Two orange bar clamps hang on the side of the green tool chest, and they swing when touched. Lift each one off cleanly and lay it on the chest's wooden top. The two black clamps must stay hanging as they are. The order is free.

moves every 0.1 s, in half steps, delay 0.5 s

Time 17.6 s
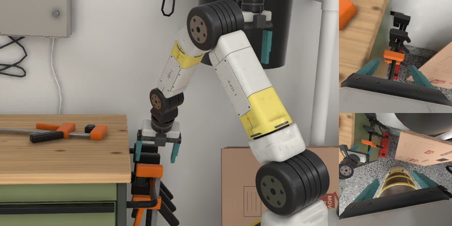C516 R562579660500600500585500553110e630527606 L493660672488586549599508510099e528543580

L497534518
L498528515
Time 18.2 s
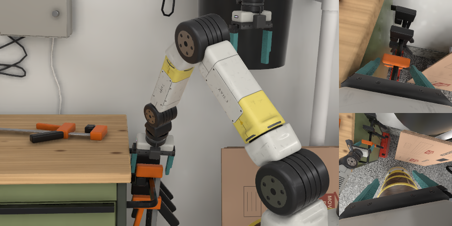C516 R562579660500600500585500553110e630527606 L490674680488587549599508510099e522553590

L500498497500500500460
L501500499500500500460
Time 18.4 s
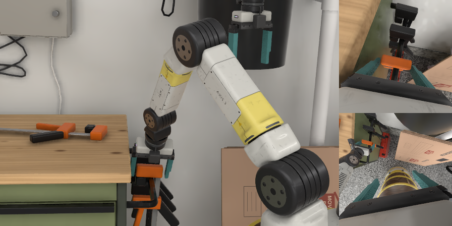C516 R562579660500600500585500553110e630527606 L490677682488587549599508510099e522555592

L501498499500500500460
L501498499
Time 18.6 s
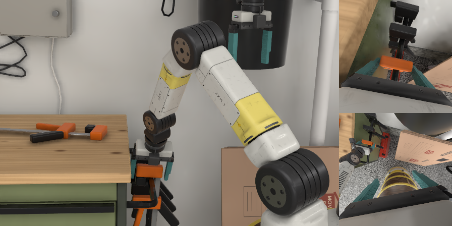C516 R562579660500600500585500553110e630527606 L490678682488587549599508510099e521555592

L501498499500500500460
L501498499500500500490
L501498499500500500490
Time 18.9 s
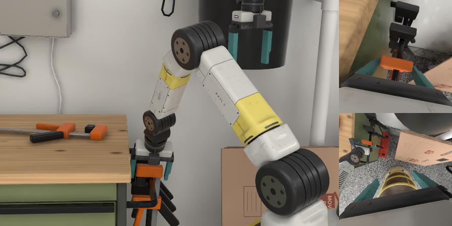C516 R562579660500600500585500553110e630527606 L489678682488587549599508510099e521556592

L501498499500500500490
hold
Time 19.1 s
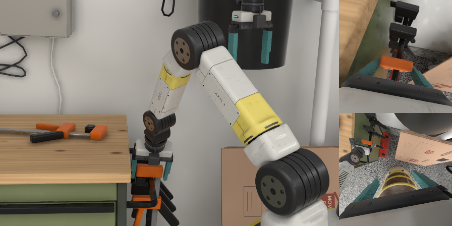C516 R562579660500600500585500553110e630527606 L489678682488587549599508510086e521555592

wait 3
L501486499
L504472499
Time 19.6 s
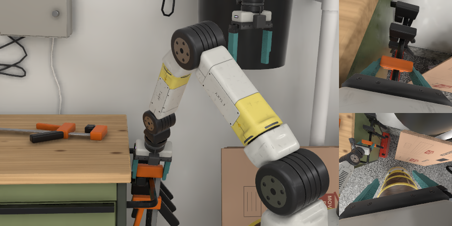C516 R562579660500600500585500553110e630527606 L489678682488587549599508510086e521555592

L510458502
L517452501
L533462501
L545478503
L555492505
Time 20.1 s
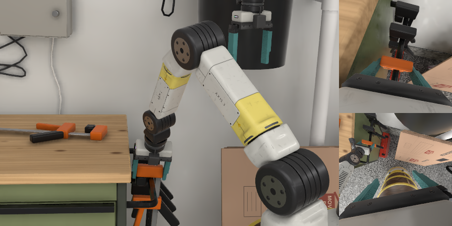C516 R562579660500600500585500553110e630527606 L490677682489587548599508510086e522554592

L561498505
L559500504
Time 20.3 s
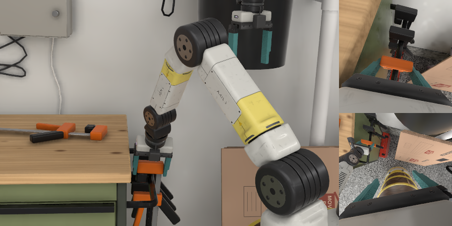C516 R562579660500600500585500553110e630527606 L491672682488587548599508510086e525551590

L552496502499502499500
L544480498495506494500
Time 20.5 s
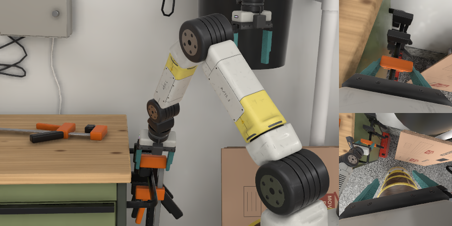C516 R562579660500600500585500553110e630527606 L495669682488587548599508510086e529549590

L534464494492512494500
L523456493493510495500e512486487
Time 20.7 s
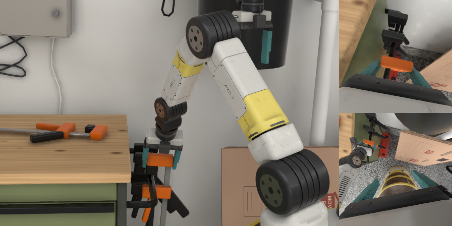C516 R562579660500600500585500553110e630527606 L501669683488587548599508510086e533547592

L513462494495506497500
L507478496
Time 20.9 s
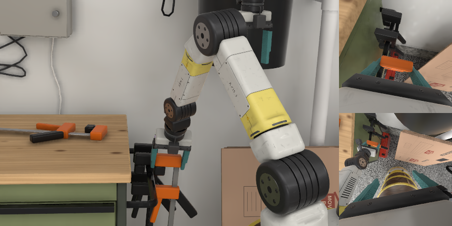C516 R562579660500600500585500553110e630527606 L507669684488587548599508510086e537546593

hold
L503496497
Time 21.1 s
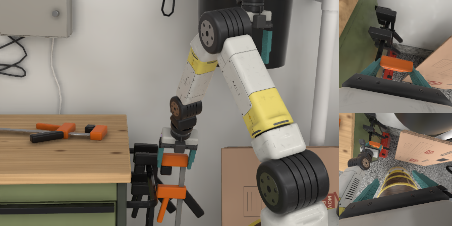C516 R562579660500600500585500553110e630527606 L512667684492589546600505506086e538545591

hold
L501496499
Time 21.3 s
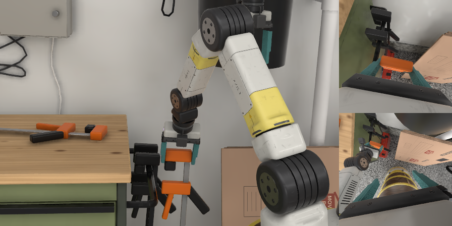C516 R562579660500600500585500553110e630527606 L514663683495590544600504503086e539543590

hold
L503488497500502500500
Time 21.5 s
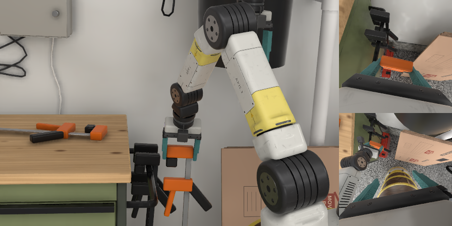C516 R562579660500600500585500553110e630527606 L514661683496590543600504502086e540543590

L506474495499504499500
L509450489496506498500
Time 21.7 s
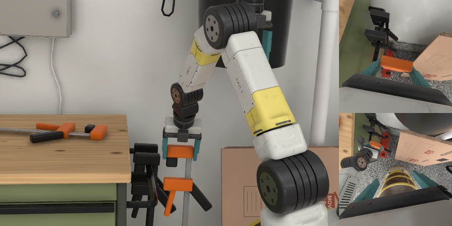C516 R562579660500600500585500553110e630527606 L514661683496590543600504502086e540543589

L511422485493508498500
L514402482492510499500
L512396481492510499500
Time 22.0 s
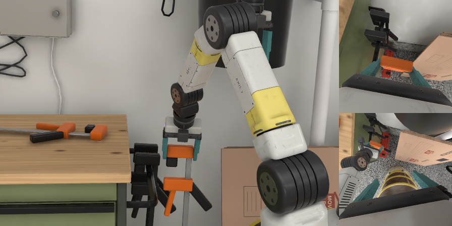C516 R562579660500600500585500553110e630527606 L514661683496590543600504501086e540542589

L508394479493508501500
L506392479491508502500
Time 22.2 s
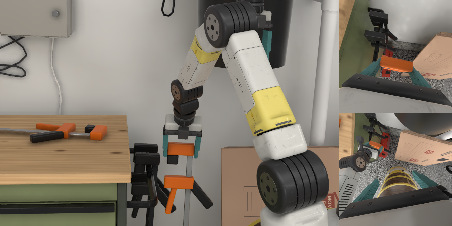C516 R562579660500600500585500553110e630527606 L515656682498591541600503499086e541541587

L504392480491508502500
L501394480491510505500
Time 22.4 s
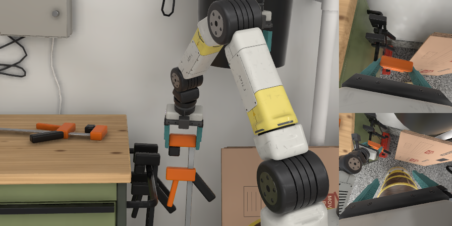C516 R562579660500600500585500553110e630527606 L516646680500593538600503495086e543538582

L501394480491510508500
L498392480491508508500
